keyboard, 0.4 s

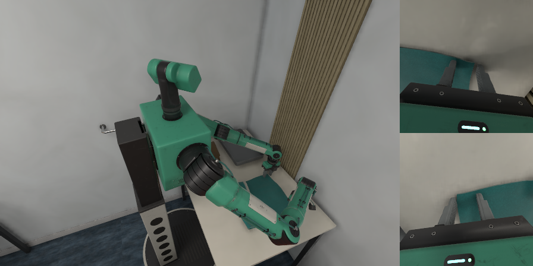R 524 1064 625, -8 100 -4, -94 -8 -34, 40. L 442 1065 880, -8 100 -5, 93 9 36, 40. Base. Camera 1080, -2 62 79, 100 2 0

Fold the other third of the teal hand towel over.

R> a3 r2 s1 x14 L> a3 f2 s1 x16
